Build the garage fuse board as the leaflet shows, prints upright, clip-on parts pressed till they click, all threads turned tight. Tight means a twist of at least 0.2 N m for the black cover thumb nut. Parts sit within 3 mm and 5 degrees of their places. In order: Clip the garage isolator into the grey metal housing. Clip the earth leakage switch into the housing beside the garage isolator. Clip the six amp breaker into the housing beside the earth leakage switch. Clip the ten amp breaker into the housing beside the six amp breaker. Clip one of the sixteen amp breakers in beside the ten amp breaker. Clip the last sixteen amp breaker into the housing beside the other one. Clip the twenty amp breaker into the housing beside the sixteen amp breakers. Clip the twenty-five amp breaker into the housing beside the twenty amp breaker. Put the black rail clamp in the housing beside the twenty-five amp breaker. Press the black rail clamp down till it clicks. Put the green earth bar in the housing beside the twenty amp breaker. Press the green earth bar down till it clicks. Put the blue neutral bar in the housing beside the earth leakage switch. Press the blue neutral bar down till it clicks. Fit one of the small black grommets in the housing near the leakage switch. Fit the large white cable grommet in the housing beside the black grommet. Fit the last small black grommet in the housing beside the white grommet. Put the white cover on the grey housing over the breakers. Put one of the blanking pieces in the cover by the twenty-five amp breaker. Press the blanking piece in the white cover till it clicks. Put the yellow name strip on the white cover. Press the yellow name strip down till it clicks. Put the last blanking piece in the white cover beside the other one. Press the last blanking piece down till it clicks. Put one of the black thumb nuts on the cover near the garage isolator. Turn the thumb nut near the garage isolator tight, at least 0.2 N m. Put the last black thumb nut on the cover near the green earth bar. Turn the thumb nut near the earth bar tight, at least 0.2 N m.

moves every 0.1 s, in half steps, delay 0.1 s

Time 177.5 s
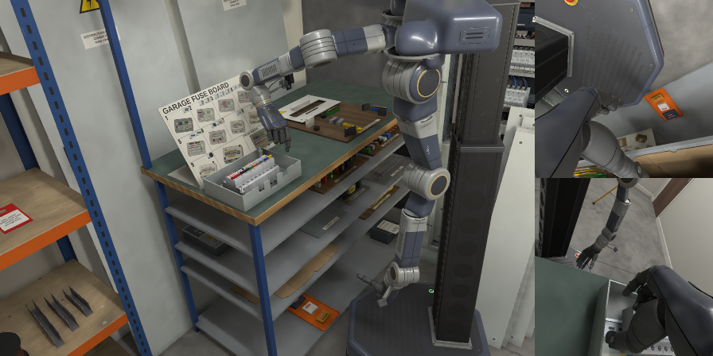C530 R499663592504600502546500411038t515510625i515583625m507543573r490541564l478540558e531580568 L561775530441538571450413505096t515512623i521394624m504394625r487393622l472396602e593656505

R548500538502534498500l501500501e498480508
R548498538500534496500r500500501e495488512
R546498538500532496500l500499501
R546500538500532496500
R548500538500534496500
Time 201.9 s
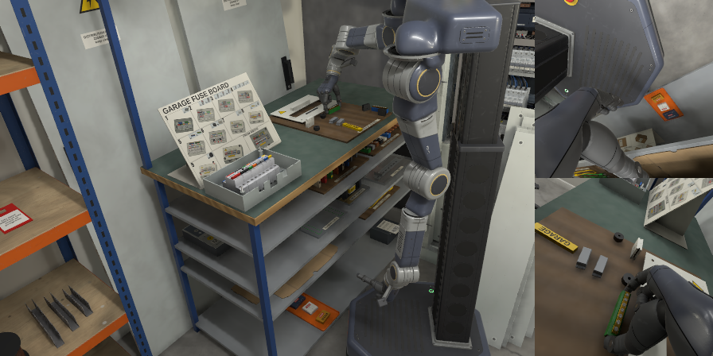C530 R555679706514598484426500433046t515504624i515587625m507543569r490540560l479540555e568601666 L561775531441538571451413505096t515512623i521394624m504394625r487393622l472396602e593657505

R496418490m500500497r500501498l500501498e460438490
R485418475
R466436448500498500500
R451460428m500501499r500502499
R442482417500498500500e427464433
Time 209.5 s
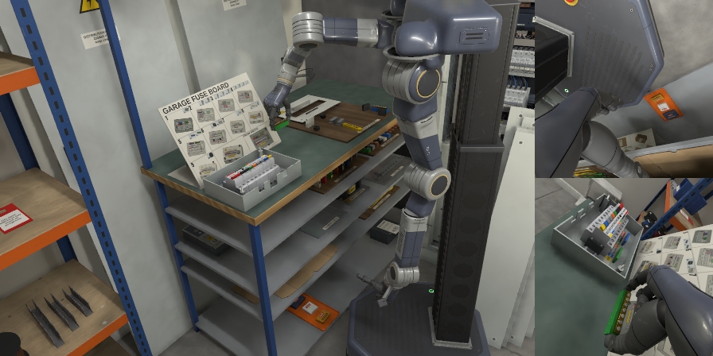C530 R497660627500600500430500429046t515506624i515588626m507544564r490542558l479541552e526571585 L561776530441538571450413505096t515512623i521394624m504394625r487393622l472396602e593657505

R438498415e516496449
R440498415e516500455
R440498415e514502463
R442498417500498502500e514506465
R447498425e509510474
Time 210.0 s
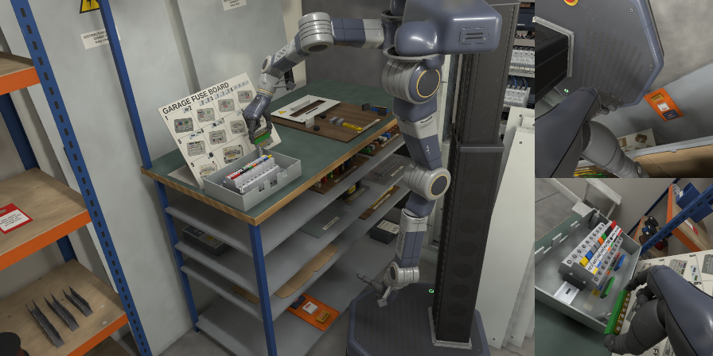C530 R477660601501600500431501428046t515506624i515588626m507544564r490542558l479541552e531570569 L561775531441538572450413505096t515512623i521394624m504394625r487393622l472396602e592656505

R459498442e507508482
R472498459
R487500479
hold
hold
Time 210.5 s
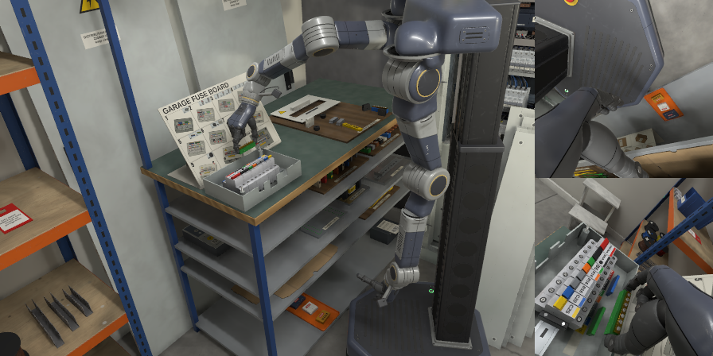C530 R468660589500600500431500428046t515506624i515588626m507544564r490542558l479541552e533572566 L561776530441538571450413505096t515512623i521394624m504394625r487393622l472396602e592656505

hold
hold
hold
R504498502
R504498504
hold
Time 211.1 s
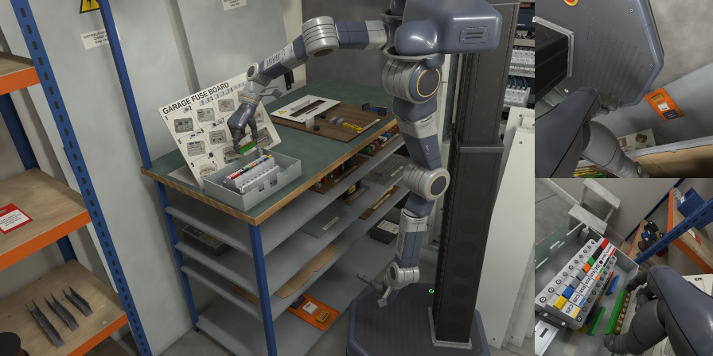C530 R468660589500600500431500428046t515506624i515588626m507544564r490542558l479541552e533572566 L561776530441538571450413505096t515512623i521394624m504394625r487393622l472396602e592656505

hold
hold
R504518500500500502500
R504538500500500504500
R504550500e492528510
R502554500500500502500t502508500i500492500r500501499
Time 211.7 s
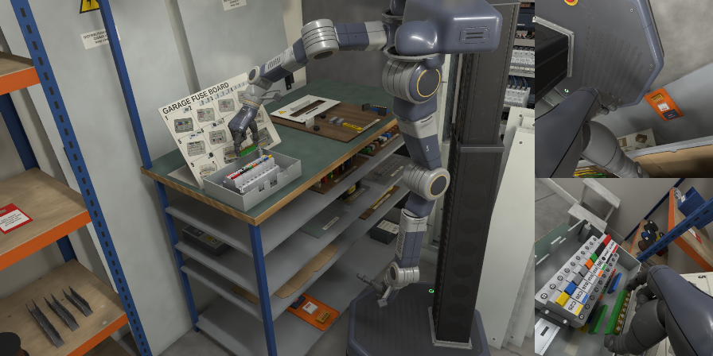C530 R468666589499600500431499428046t515506624i515588626m507544564r490542558l479541552e532576567 L561776530441538571450413505096t515512623i521394624m504394625r487393622l472396602e592656505

R502544500
R502530500e498532500
R502518500e500528496
R504514498t499508500e500524498
R502514500e500518500
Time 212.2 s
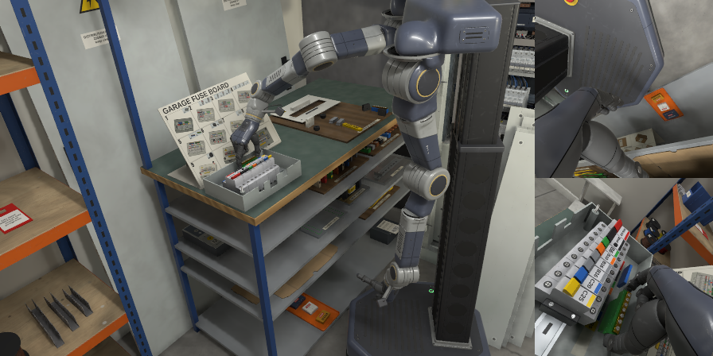C530 R468675589498600500431499428046t516505624i515588625m507544564r490543557l479541552e531583567 L561776530441538571450413505096t515512623i521394624m504394625r487393622l472396602e592656505

R502514500
R502508502
hold
hold
R502502500
Rt500506500i500494500
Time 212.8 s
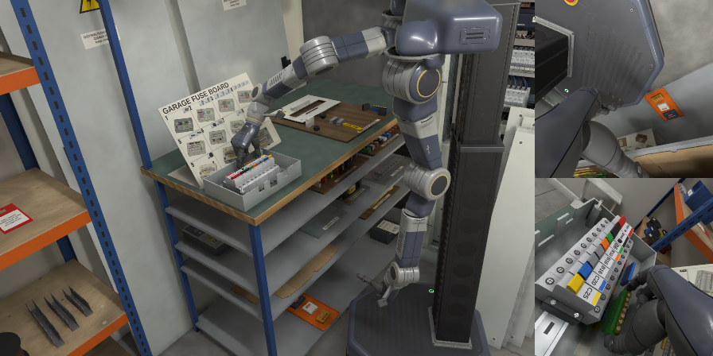C530 R468678589498600500431499428047t515505624i515589625m507544564r490543557l479541552e531586567 L561776530441538571450413505096t515512623i521394624m504394625r487393622l472396602e593656505

Rt500502500i500498500
R502500500t500499500i500501500
R502498500t500498500i500502500
R502494500t500497500i500503500
R502484502t500496500i500504500
R502474502500500498500t500496500m500499504r500500503l500499503
R500472500500500496500i500502500m500499507r500500504
R500474500m500499507r500499504
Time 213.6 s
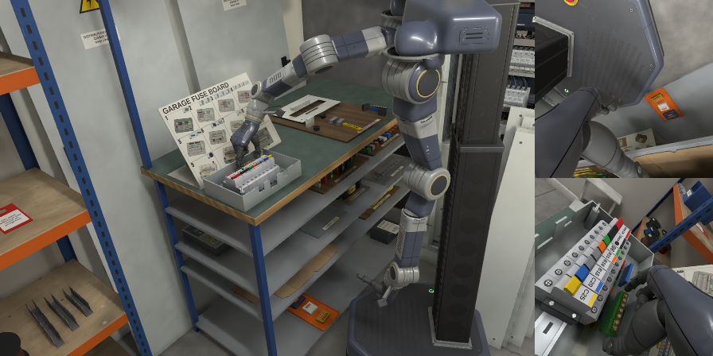C530 R468675589499600500431499428053t515500624i515593625m507544565r490542558l478540553e531584567 L561776530441538571450413505096t515512623i521394624m504394625r487393622l472396602e593656505

R502484500m500500505r500500503l500500502
Rr500500502
Rm499500502r500500502l500500502
Rr500500502
Rt500506500i501496500m500500501r500498503l501499503
R502500500t500514500i501488500
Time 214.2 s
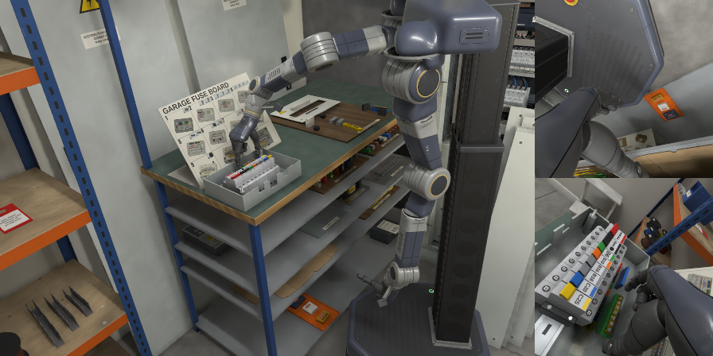C530 R468671589500600500431500428054t515500624i515594625m506543574r490542564l478540557e532582566 L561776530441538571450413505096t515512623i521394624m504394625r487393622l472396602e593656505

R502502500t500513500i500488500
Rt500502500i500499500
R502502500t500505500i500495500m500500498r500500499l500500499
R502502500t500502500i500496500m500501500r500500501l500501500
R502502500t500504500m500500501r500500501
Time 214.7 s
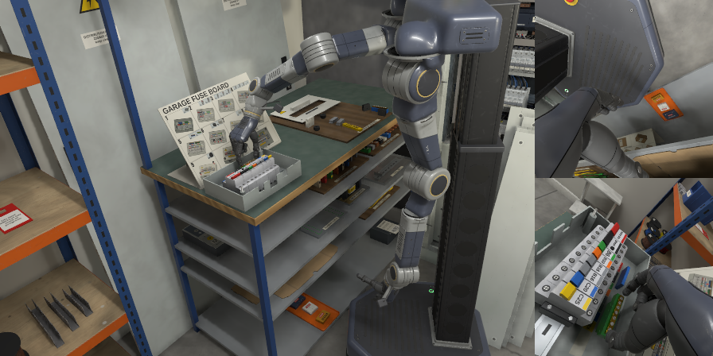C530 R468672589500600500431500428033t515513624i515580625m506543573r490540566l479539559e532583566 L561776530441538571450413505096t515512623i521394624m504394625r487393622l472396602e593656505

Rt500502500i500497500m500500501r500501500
R502502500t500507499i500493499m500500497r500500497l500500498
Rt500501500i500498500m499500500r500500499l500499500
R502504502i500502500m500500501r500500501
R502514502
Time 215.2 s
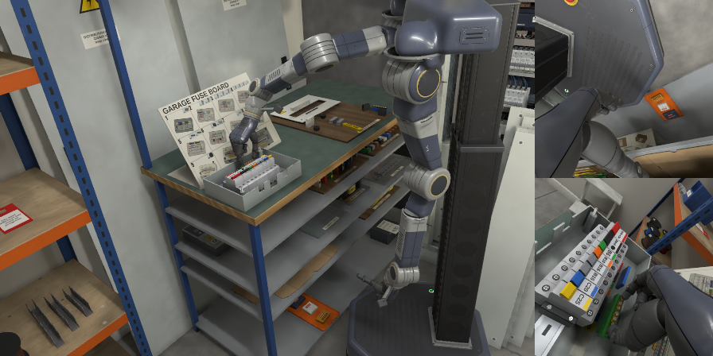C530 R468673589500600500431500428027t515517624i515575625m506543573r490540565l478539559e532583566 L561775530441538571450413505096t515512623i521394624m504394625r487393622l472396602e593656505

R504524502i499504500e493512512
R504536502500500498500t499498501i499505501
R504544502i499506501
R504550504t499498501
R504554504i500508501
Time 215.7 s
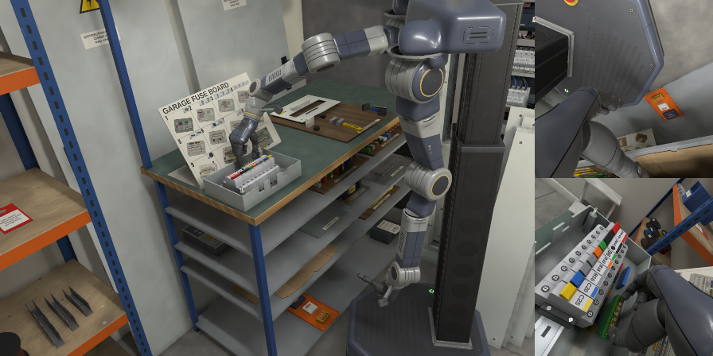C530 R468673589499600500431499428028t515516624i515574625m506544574r490540566l478539559e531584568 L561775530441537572451413505096t515512623i521394624m504394625r487393622l472396602e592656505

Ri500509501
Ri500510501
R506540506i499511501
R506526506i499512501
R504506504i499512501
R504490502t499496501e502486498
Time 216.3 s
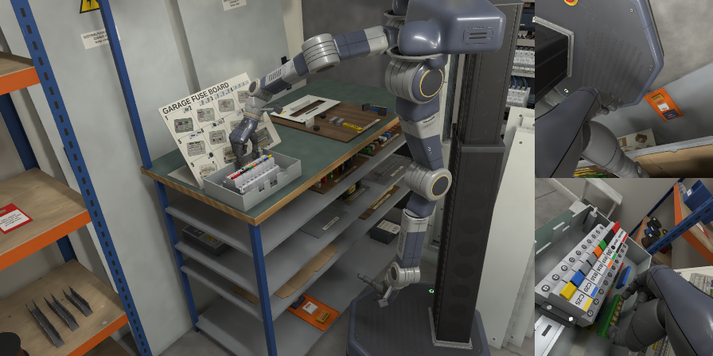C530 R468673589500600500431500428027t515517624i515576625m506544574r490540566l478539559e531584567 L561776530441537571451413505096t515512623i521394624m504394625r487393622l472396602e592657505

R502488500
Rt501500500i500496500
Ri501492500
hold
R502498500
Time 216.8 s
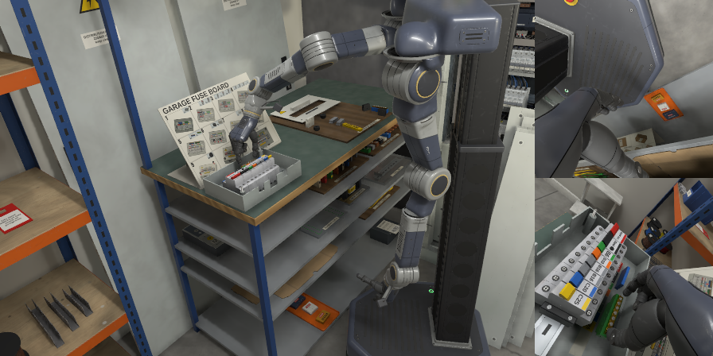C530 R468672589500600500431500428033t515514625i515582626m506544574r490540566l478539559e531582566 L561775530441538571451413505096t515512623i521394624m504394625r487393622l472396602e593657505

R500494500t500503500i500496500
R502476500t500510500i500495500
R504454500i500494500
R504432500t500505500i500494500e506456494
R504416502t500501499i500497499
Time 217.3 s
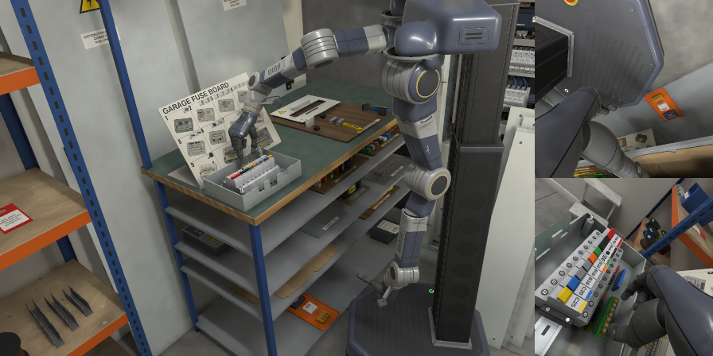C530 R468666589500600500431500428022t515522625i515574626m506544574r490540566l478539559e532579565 L561775530441538571450413505096t515512623i521394624m504394625r487393622l472396602e593657505

R509412516500506500500t500506499i500493499m500500498r500500498l500501499
R518422537500514500500t499500500i500499500m499500500r500499500l501500500
R531448562500524500500t500503500i500497500m500500499r500500499e506462506
R542476580500530500500t500499500i500501500m500500501r500500501l500500501e499474514
R546494590500534500500e493486520
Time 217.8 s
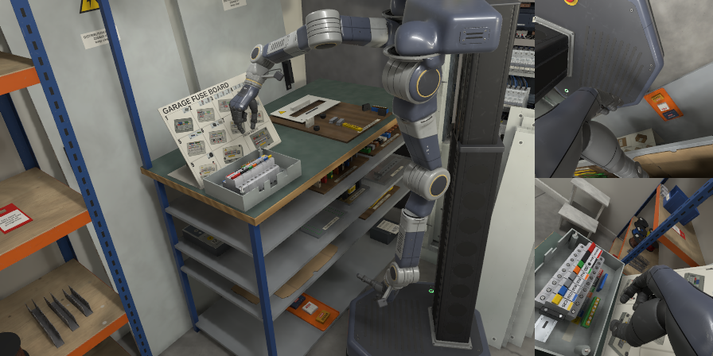C530 R473645599500600500422500438015t515526624i515568625m506543573r490540565l479539559e535564565 L561775530441538571451413505096t515512623i521394624m504394625r487393622l472396602e593656505

R546500590500534500500e491490522
R544500586500534500500t500499500e489496526
R540500578500532498500e489498524
R533500562500524498500
R524498543500516500500
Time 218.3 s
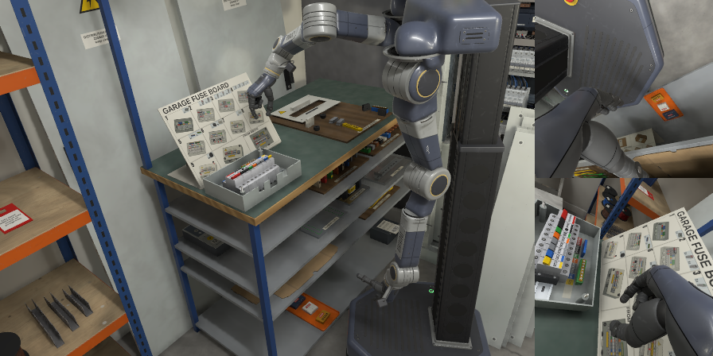C530 R485645622500600500406500465016t515525624i515569625m506543574r490540566l478539560e532563571 L561775531441538572451413505096t515512623i521394624m504394625r487393622l472396602e593656505

R513500523502508500500
R506500506
R502500498500500500500
hold
R506500500
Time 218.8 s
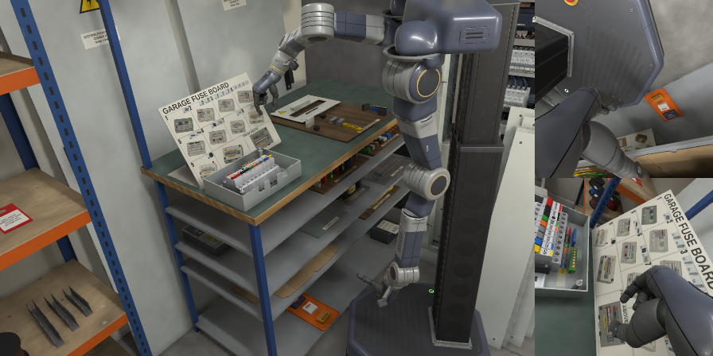C530 R487645627500600500404500470016t515525624i515569625m506543574r490540566l478539560e532563572 L561775530441538571450413505096t515512623i521394624m504394625r487393622l472396602e592656505

R522502511500498500500
R541504524498494500500
R562506539496492500500e484500543
R578510550496490498500e481502559
R586512554496488498500e479510567
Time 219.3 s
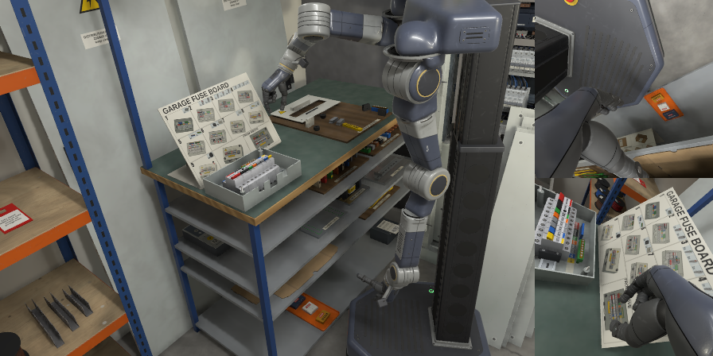C530 R500647634501600498406500465016t515525624i515569625m506543574r490540566l478539560e529564581 L561775530441538571451413505096t515512623i521394624m504394625r487393622l472396602e593656505

R590512554496486498500e480516575
R590510554496486498500e484520583
R592512554494488498500e486524581
R592512554494488498500e492528588
R590512554496488496500e498532586
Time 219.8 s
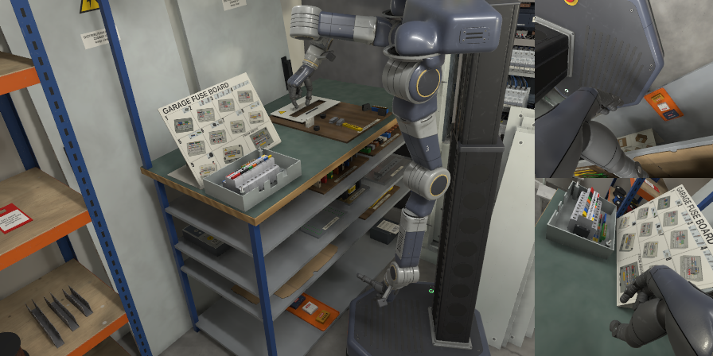C530 R525650649503600494411499454016t515525624i515569625m506543574r490540566l478539560e525570603 L561775530441538571451413505096t515512623i521394624m504394625r487393622l472396602e593656505

R590510554496488496500e506530588
R590510554496488498500e517514599
R590512554496488498500e527500601
R588512552496486496500e537492600
R590512552496486496500e542498592
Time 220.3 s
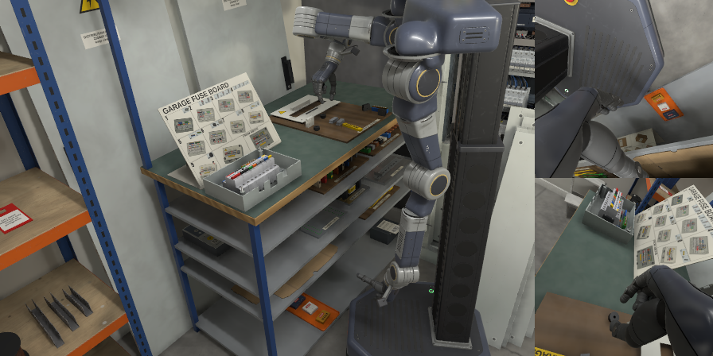C530 R547654663506599491417500444016t515525624i515569625m506543574r490540566l478539560e529573625 L561775531441538572451413505096t515512623i521394624m504394625r487393622l472396602e593656505

R590510552498488498500e550502590
R588510552498488496500e554506585
R588510554498488496500e560500579
R588510552496488496500e563512573
R590510552496488496500e563524565
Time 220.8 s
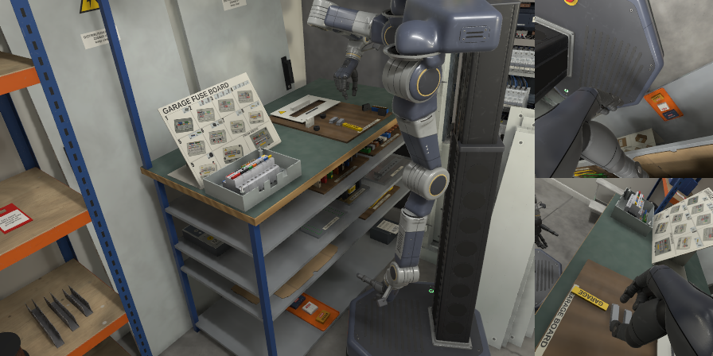C530 R572657678509599488424500435016t515525624i515569625m506543574r490540566l478539560e543573650 L561775531441538571451413505096t515512623i521394624m504394625r487393622l472396602e592656505

R590512552498486496500e571514561
R588512552498488496500e575514556
R586514550498488498500e574528547
R582524546498488498500e572542541
R562542535500492496500e563548531
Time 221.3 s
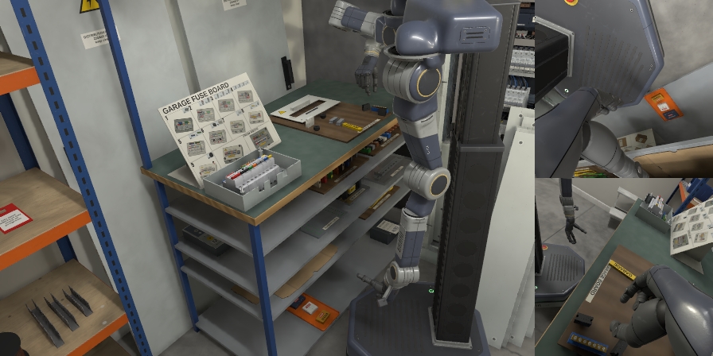C530 R596661693514598487433499426016t515525624i515569625m506543574r490540566l478539560e564579666 L561775531441538571450413505096t515512623i521394624m504394625r487393622l472396602e593657505

R539554522500494498500e547550518
R518546509e530536509
R506530502e516522505
R502514498e506512502
Re502500500
